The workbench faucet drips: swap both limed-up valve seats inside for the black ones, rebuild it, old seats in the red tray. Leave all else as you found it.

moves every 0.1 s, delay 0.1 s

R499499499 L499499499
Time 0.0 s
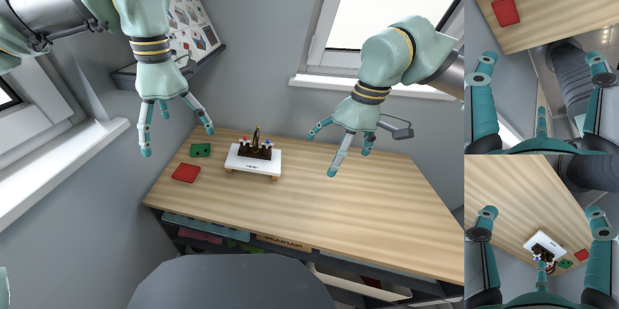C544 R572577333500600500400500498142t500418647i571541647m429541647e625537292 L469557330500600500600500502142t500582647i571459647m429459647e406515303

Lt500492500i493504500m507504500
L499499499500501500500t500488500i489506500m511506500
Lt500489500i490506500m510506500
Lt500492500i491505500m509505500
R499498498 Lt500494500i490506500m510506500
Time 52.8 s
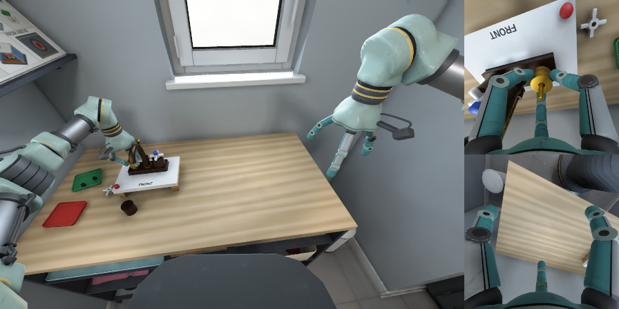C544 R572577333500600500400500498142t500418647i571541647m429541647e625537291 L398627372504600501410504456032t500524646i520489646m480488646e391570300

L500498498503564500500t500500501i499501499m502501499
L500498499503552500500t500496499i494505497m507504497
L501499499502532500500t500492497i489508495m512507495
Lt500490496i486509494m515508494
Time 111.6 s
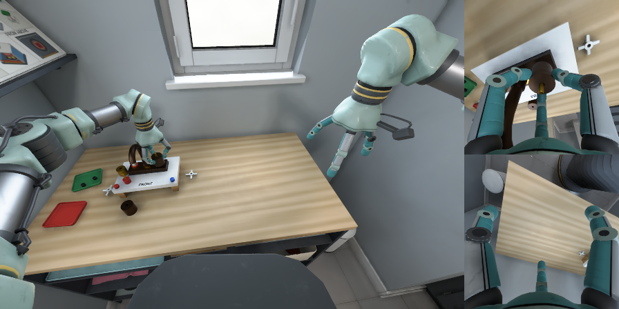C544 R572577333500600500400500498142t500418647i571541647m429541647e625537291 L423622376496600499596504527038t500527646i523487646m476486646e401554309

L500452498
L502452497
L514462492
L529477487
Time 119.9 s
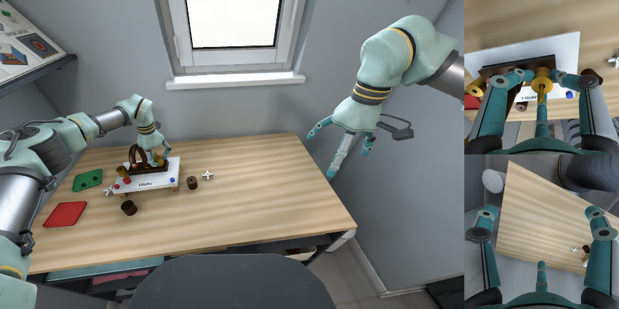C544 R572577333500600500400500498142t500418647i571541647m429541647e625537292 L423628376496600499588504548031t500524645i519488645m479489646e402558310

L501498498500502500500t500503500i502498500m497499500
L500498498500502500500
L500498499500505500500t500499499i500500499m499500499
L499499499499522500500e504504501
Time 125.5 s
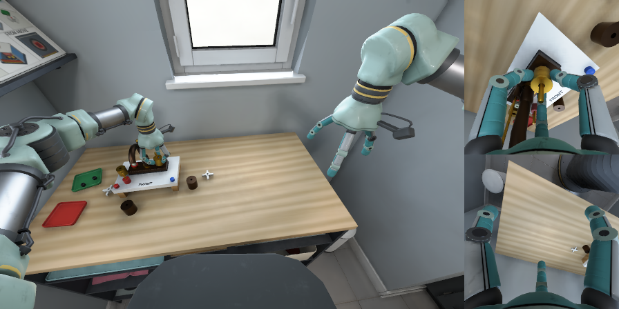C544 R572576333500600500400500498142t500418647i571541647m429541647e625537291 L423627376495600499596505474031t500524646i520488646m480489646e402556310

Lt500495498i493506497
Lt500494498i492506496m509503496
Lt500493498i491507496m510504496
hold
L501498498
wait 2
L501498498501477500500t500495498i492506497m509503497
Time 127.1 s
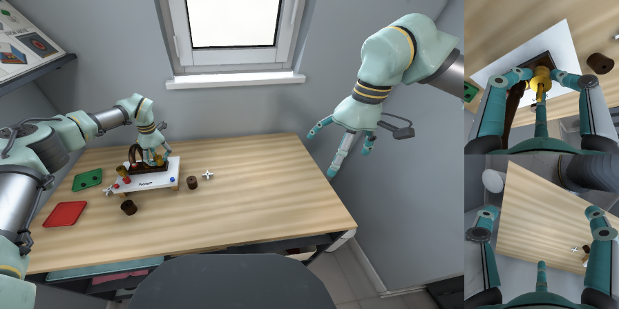C544 R572576333500600500400500498142t500418647i571541647m429541647e625537292 L423627376495600499599505511034t500525646i523487647m480487646e402556310

L500498499499528500500t500492497i488507495m510507496
L500498498500491500500t500494498i491507496m509505497
L500498498502460500500i491507496
L501498498503438500500
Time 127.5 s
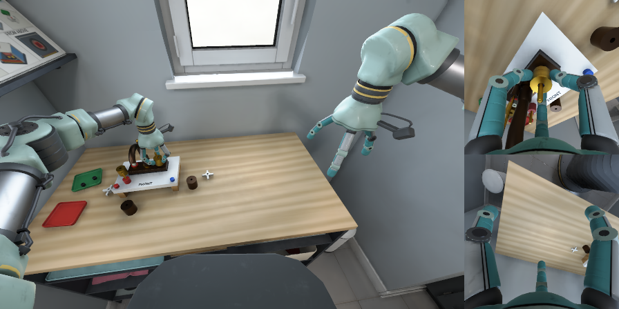C544 R572576333500600500400500498142t500418647i571541647m429541647e625537291 L423627376495600499599505491031t500524646i521487647m480489646e402555310

L501498498503435500500t500496499i493504498m506503498
L501498499502469500500t500499499i498501499m502501499e504507502
L500498499500512500500t500501500i500499500m499500500
L500498499498549500500t500502500i501499500m498499500
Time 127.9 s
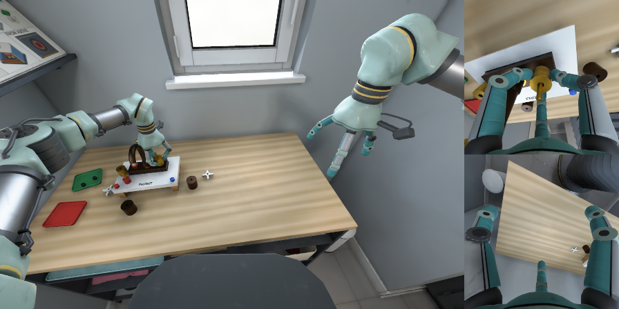C544 R572577333500600500400500498142t500418647i571541647m429541647e625537292 L423628376496600499594504533034t500524646i522486647m479488646e402557310

L500499499497565500500t500500501i499502499m500499500
L500499498498553500500t500498500i495504498m504502499
L500499498499528500500t500493498i490507496m510505497
L500498498500491500500t500489495i485510493m515508493
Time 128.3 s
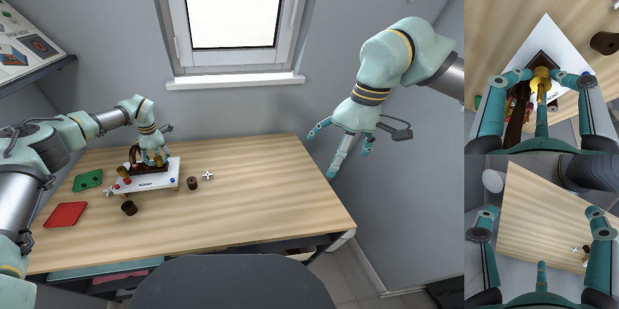C544 R572577333500600500400500498142t500418647i571541647m429541647e625537292 L423628376495600500598505479032t500523646i521487647m479489646e402556310

L500498498502460500500t500492497i488508495m513505495
L500498499503438500500t500496498i491505496m509503496
L500498499503435500500t500497499i493503498m506502498
L500498499502469500500t500499499i497501499m502501499
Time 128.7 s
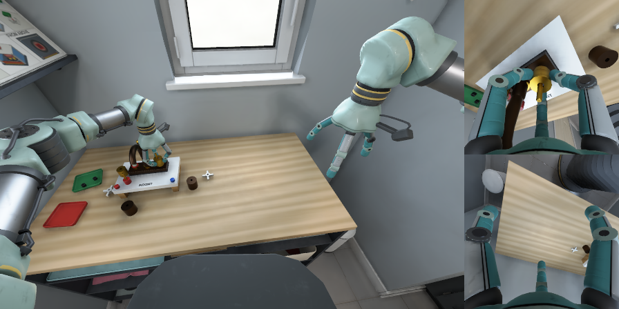C544 R572577333500600500400500498142t500418647i571541647m429541647e625537291 L423628376495600499598505517031t500523646i522488647m480489646e402557310

L500498498500512500500t500500499i500499500m499500500
L500498498498549500500t500502500i501499500m498499500
L500498498497564500500t500500501i497502499m502500500
L500499498497552499500t500496499i491505496m508503497
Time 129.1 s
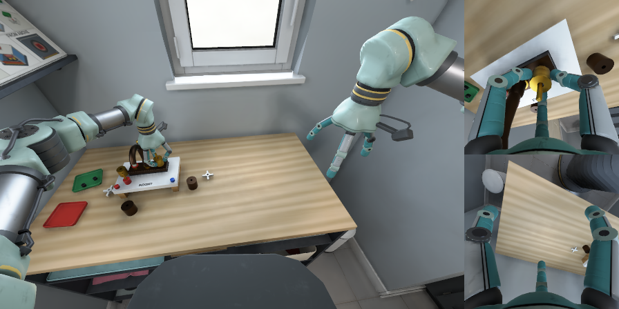C544 R572577333500600500400500498142t500418647i571541647m429541647e625537292 L423628376495600499599505511034t500525646i523487647m478489646e402557310

L500499499499528499500t500490497i486509494m514507495e505504504
L500499499500492500500t500490496m513506494
L500498499502460500500t500494498i491507496m509504497
L500498498503438501500t500495498m509503497
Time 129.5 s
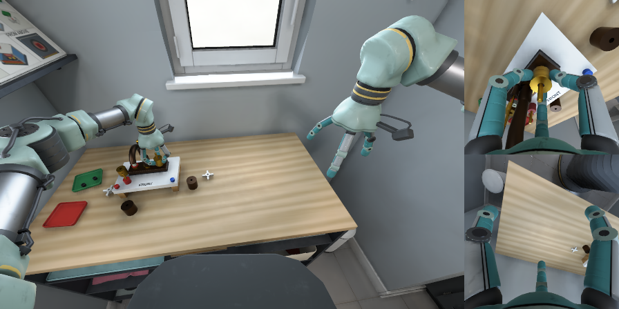C544 R572577333500600500400500498142t500418647i571541647m429541647e625537292 L423628376496600499599504484031t500523646i521488646m480489646e402556310

L500498498503435501500t500496499i493504498m505503498
L500499498502469500500t500499499i497501499m502502499
L500499498500512500500t500501500i500499500m499500500
L500499499498549499500t500502500i501498500m498500500
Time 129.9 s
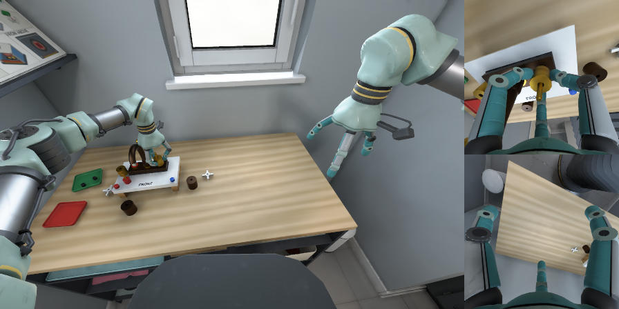C544 R572577333500600500400500498142t500418647i571541647m429541647e625537291 L423627376496600499594504533033t500524646i522488647m480488646e402557310

L500498499497564500500t500500501i498500500
L500499499498552500500t500497499i495504498m504502499
L500498499499528500500t500493497i489507495m510505496
L500498498500492500500t500489495i485509492m516508493
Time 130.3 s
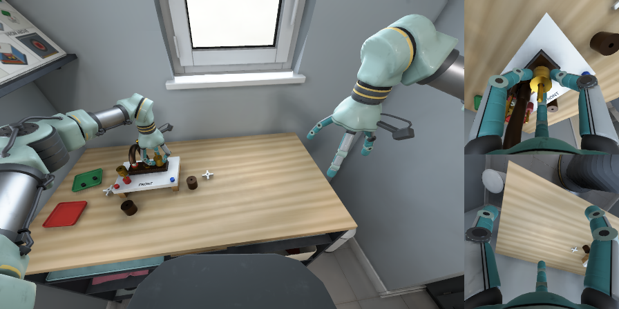C544 R572577333500600500400500498142t500418647i571541647m429541647e625537292 L423627376495600499598504479031t500523646i521487646m479489646e402556310

L500498498502460500500t500492497i487508494m513506494
L501498498503438500500i488507495m512506495
L501498498503435500500t500494498i491505496m508505496
L500498498502469500500t500498499i496501499m503502499
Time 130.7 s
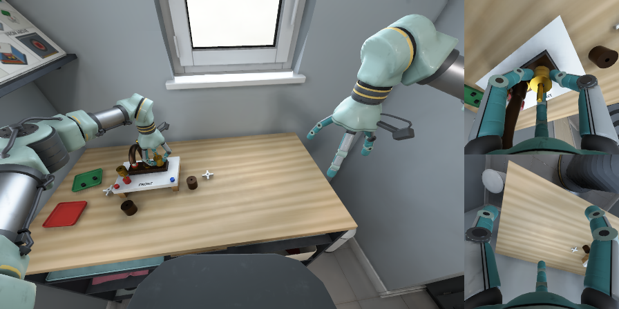C544 R572577333500600500400500498142t500418647i571541647m429541647e625537291 L423627376496600499598504517030t500523646i521489646m481489646e402556310

L500498498500512500500t500501500i500499500m499500500
L500498498498549500500t500502500i501499500m498499500
L500498499497565500500t500500501i498501499m501500500
L500498499498553500500t500495499i492506497m508503498
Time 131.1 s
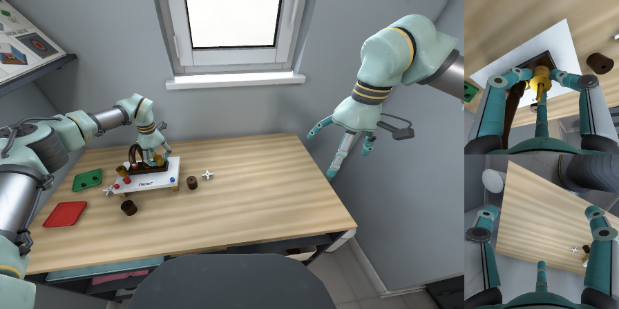C544 R572577333500600500400500498142t500418647i571541647m429541647e625537291 L423627375496600499599504511034t500525646i523486647m479489646e402556310

L500498499499528500500t500490497i486509494m514507495
L500499499501491500500m513507494e503506501
L500498498502460500500t500494498i490506496m510505496
L501498498503438500500t500496498i492505497m508503497
